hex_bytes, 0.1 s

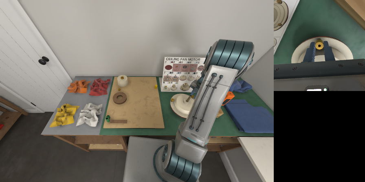R 442 627 476, 0 100 0, 63 0 -78, 20. Base. Camera 717, 0 77 64, 100 0 0

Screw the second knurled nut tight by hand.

806803800802800A57FEE800800800
